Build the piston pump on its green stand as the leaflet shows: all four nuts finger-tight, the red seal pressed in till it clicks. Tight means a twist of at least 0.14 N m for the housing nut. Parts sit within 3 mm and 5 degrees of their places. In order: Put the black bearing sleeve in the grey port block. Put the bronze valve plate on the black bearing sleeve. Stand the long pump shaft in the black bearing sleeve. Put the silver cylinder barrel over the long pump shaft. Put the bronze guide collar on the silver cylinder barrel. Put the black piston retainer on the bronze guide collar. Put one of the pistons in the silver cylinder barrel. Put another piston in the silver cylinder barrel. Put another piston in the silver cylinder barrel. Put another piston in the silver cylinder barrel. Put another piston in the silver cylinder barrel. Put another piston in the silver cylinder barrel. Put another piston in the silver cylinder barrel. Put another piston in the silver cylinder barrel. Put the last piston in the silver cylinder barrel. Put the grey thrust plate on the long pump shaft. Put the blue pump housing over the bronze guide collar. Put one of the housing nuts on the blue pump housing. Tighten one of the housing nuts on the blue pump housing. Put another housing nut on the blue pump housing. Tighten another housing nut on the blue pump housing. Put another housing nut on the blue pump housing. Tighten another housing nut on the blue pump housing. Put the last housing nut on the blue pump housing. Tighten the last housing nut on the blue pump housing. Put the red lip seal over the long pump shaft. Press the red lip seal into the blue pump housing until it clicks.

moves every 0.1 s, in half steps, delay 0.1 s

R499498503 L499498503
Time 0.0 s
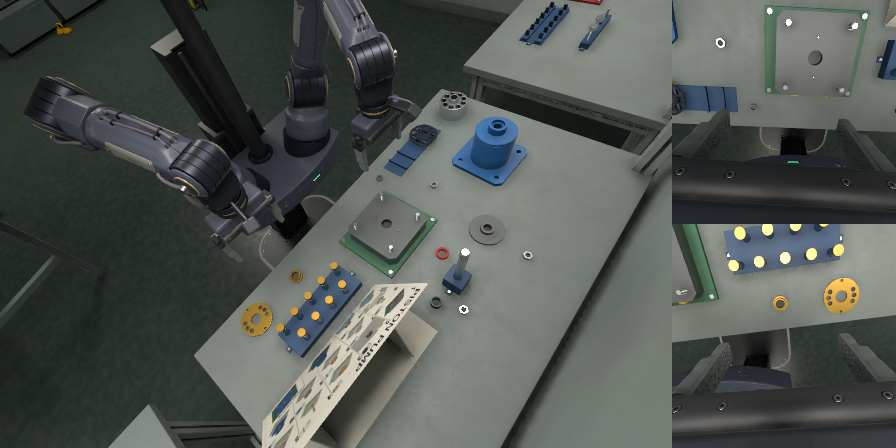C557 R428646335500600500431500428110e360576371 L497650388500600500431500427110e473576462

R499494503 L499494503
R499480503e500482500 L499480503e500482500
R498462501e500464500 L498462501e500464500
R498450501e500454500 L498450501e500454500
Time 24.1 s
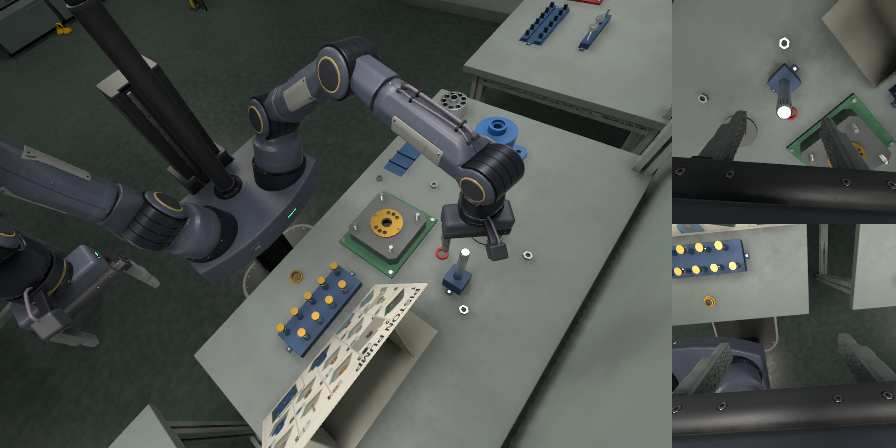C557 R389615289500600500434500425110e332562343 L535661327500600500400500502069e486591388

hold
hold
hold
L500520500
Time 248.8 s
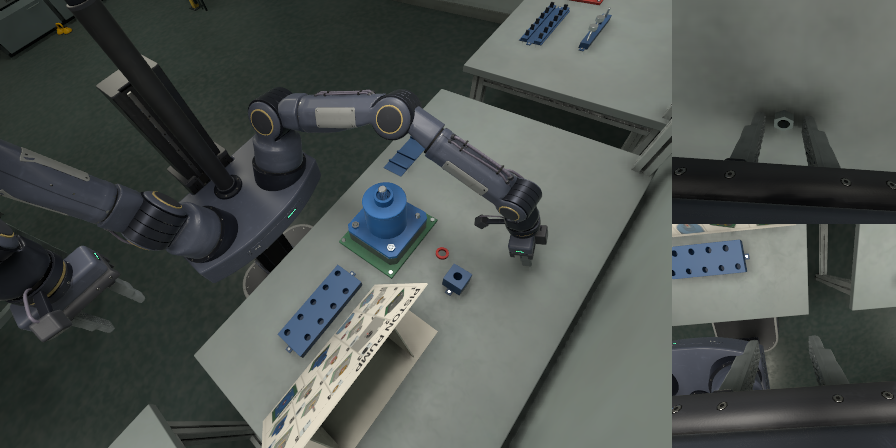C557 R389615289500600500434500425050e331563342 L582712341531594486541500591038e507628395

L498498501500500500470
hold
hold
hold
hold
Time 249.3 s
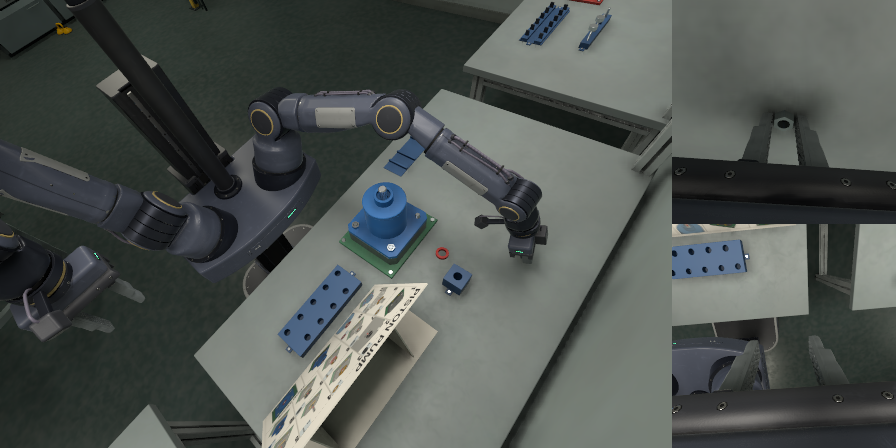C557 R389615289500600500434500425050e331563342 L582712341531594486541500591018e507628395

hold
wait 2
L488484509500484500500
L476468515500464500500
L463462522500440500500
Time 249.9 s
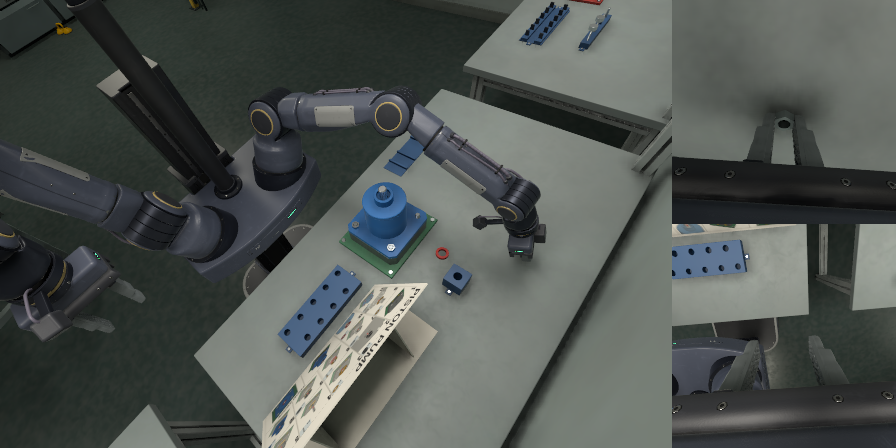C557 R389615289500600500434500425050e331563342 L580709342532594490529500596018e506623395

L453466530500422500500
L446468534502414499500
L443468536502410499500
L442472534500410500500
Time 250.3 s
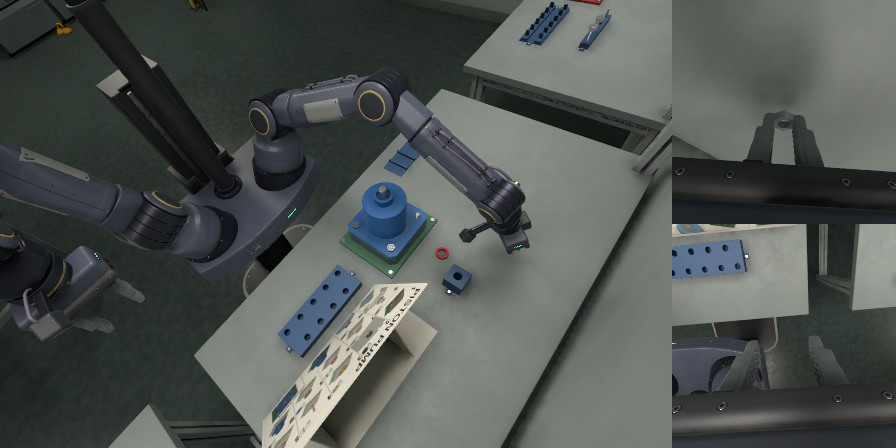C557 R389615289500600500434500425050e331563342 L571703348533594508477500597018e500612391

L441472532501408502500
L441474532501410502500e473484472
L437474531501410502500
L436476529501410502500
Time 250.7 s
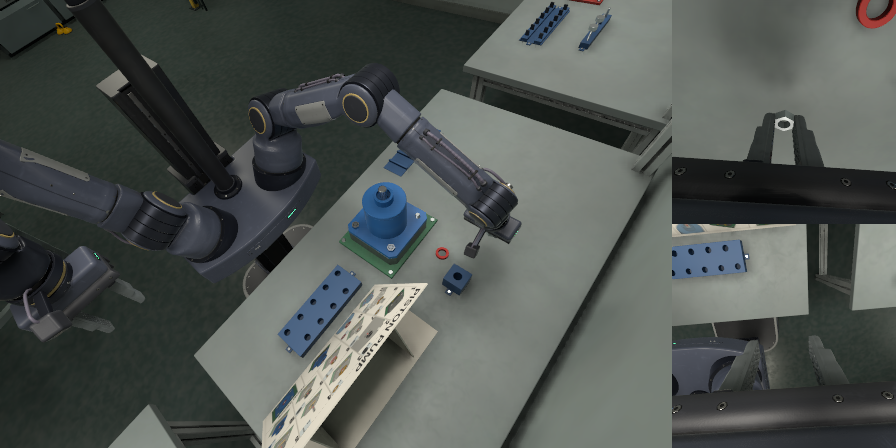C557 R389615289500600500434500425050e331563342 L558697355521594526421501562018e494605385

L436476529501410502500
L437476527501410502500
L437476527500410500500
L437478525501412502500
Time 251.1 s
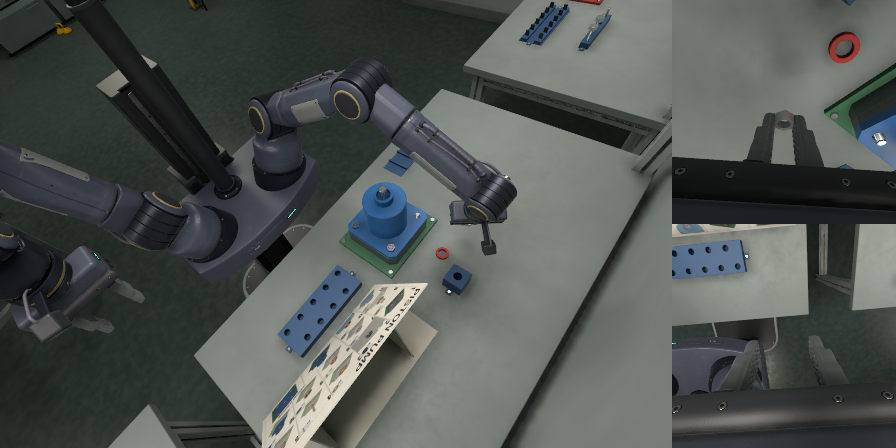C557 R389615289500600500434500425050e331563342 L545692361500594534400501499018e490601384

L436478523501412502500
L437482521501412502500
L439484520500410500500
L440486522498410501500
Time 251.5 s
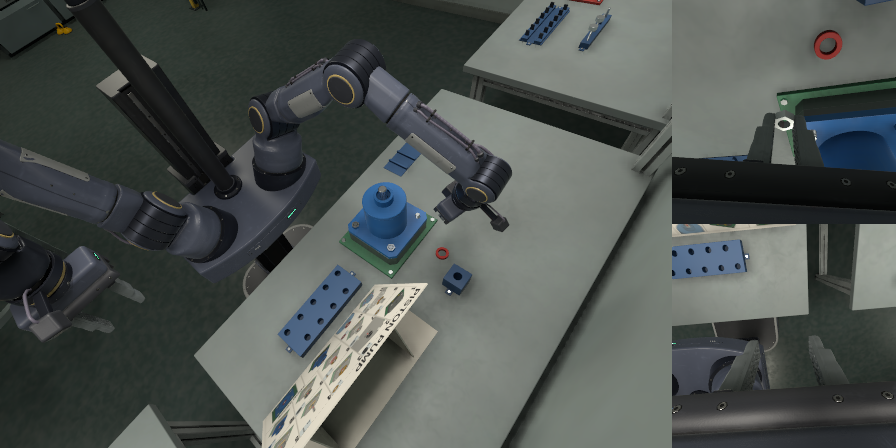C557 R389615289500600500434500425050e331563342 L530688366477594525428501431018e488592389

L444490520498416501500
L450496516501424502500
L458502513501434502500
L465510510500446500500
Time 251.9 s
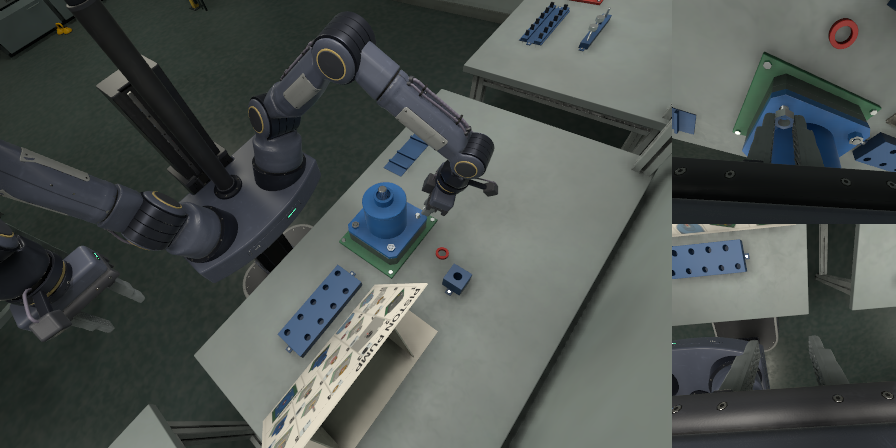C557 R389615289500600500434500425050e331563342 L520687369467594510472500404018e485586394

L476516509500460500500
L485520505500476500500
L492520503500488500500
L496512501
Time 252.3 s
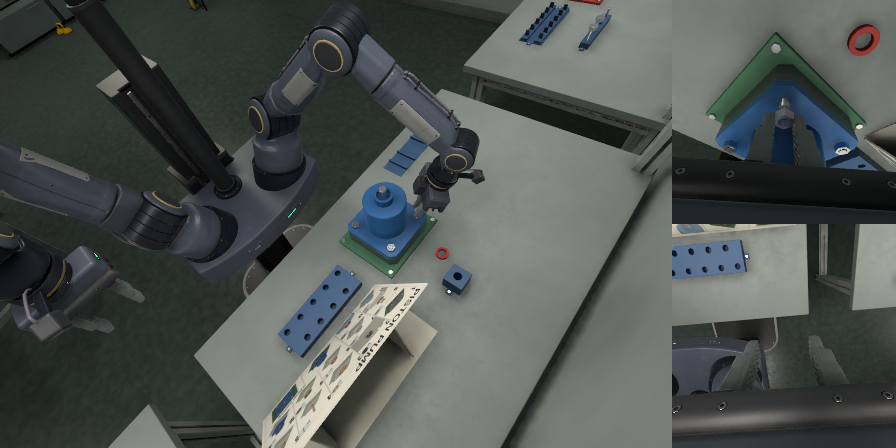C557 R389615289500600500434500425050e331563342 L516691370466594501497500400018e484583397

hold
L499498503
hold
L499500503
L499510503
L499520503500504500500
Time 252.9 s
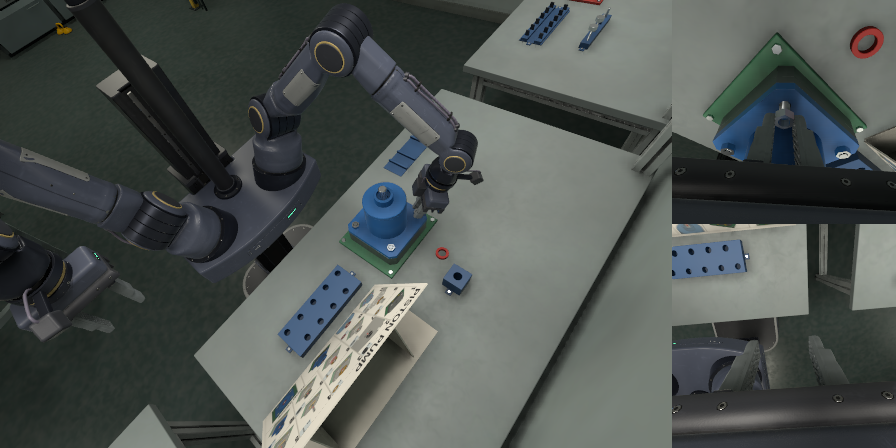C557 R389615289500600500434500425050e331563342 L516692370466594501498500400018e484584396

L499516503500520500500e503512484
L499506503499538498500
L499506503499548498500
L499506503500548500500
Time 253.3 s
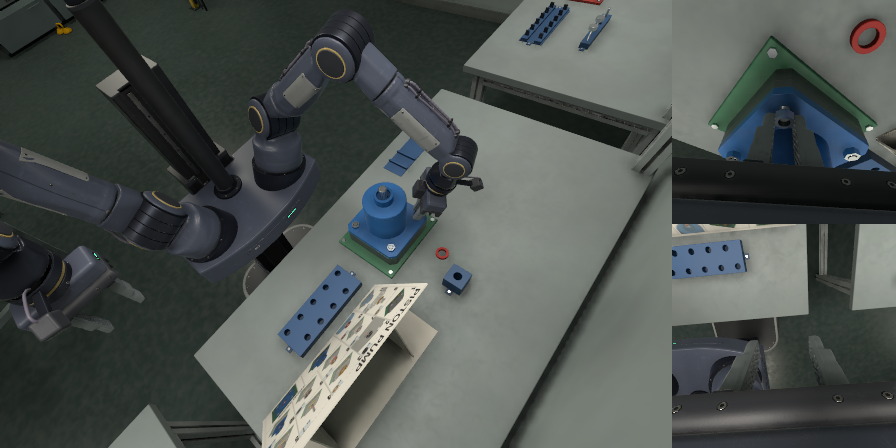C557 R389615289500600500434500425050e331563342 L515694370466594506484500401018e485586394

L501506502500538500500
L501506502500526500500
hold
hold
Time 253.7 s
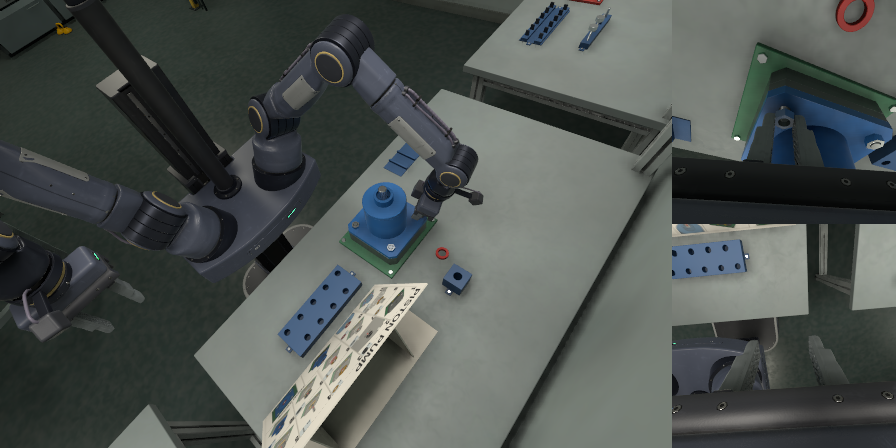C557 R389615289500600500434500425050e331563342 L516694370469594515458500409018e485586392

L501506502499502498514
L501506502499500498506
hold
hold
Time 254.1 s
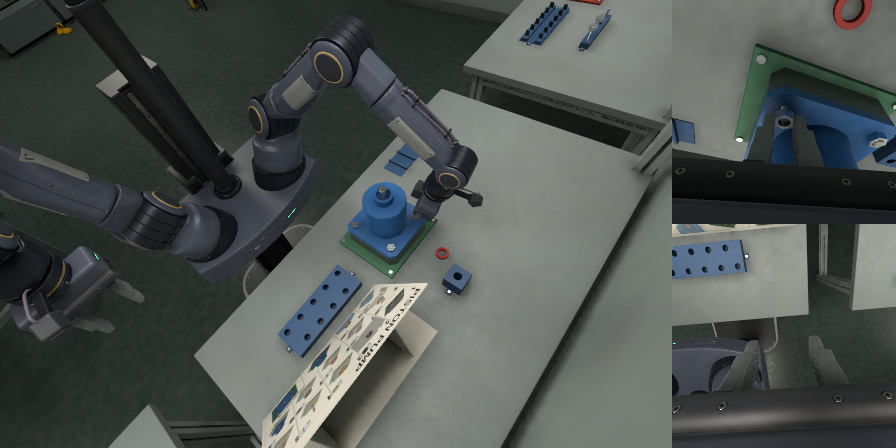C557 R389615289500600500434500425050e331563342 L516694370469594515456500410018e484586392

hold
L498500501
L494498502498496501500
L484502504498476501500
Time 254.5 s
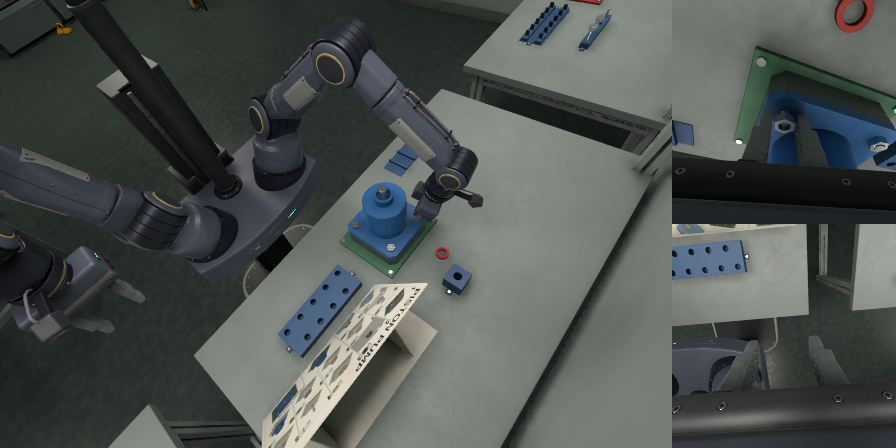C557 R389615289500600500434500425050e331563342 L516695370469594515456501410024e485587392

L476508504500458500500
L481506500500468500500
L495502491500486500500
L523498487
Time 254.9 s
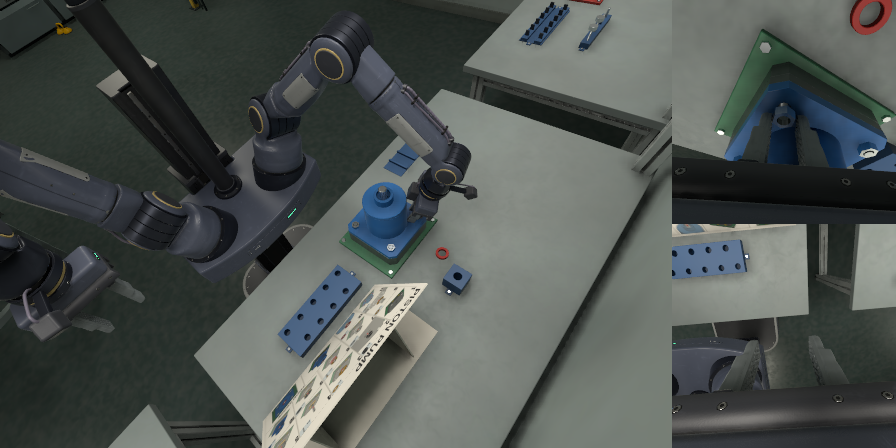C557 R389615289500600500434500425050e331563342 L512696371467594508476500403024e484585394

L543498484
L537498495
L515498512
L478498521
